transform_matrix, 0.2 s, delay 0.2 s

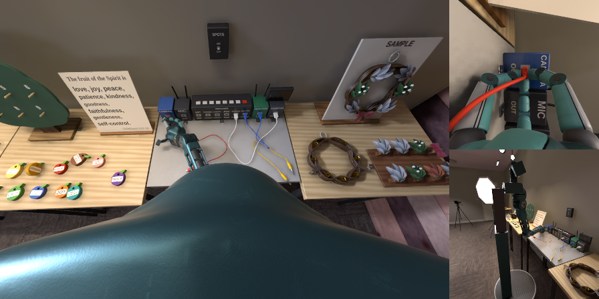R 579 304 51, 87 49 -12, 35 -42 84, 4, tips 0 -12 151, 12 7 151, -5 3 148. Base. Head 1 64. Camera 89 0 717, 44 1 -90, 2 -100 0
matrix: -0.358 0.350 0.866 0.579 0.767 -0.418 0.486 0.304 0.532 0.838 -0.119 0.051; gripper: 0.004; thumb: 0.000 -0.012 0.151; index: 0.012 0.007 0.151; middle: -0.005 0.003 0.148
base: 0.000 0.000 0.000
head: 0.025 1.120

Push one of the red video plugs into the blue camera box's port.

matrix: -0.357 0.348 0.867 0.594 0.767 -0.420 0.485 0.306 0.533 0.838 -0.117 0.053; gripper: 0.014; thumb: 0.000 0.009 0.138; index: -0.016 -0.009 0.131; middle: 0.015 -0.009 0.132
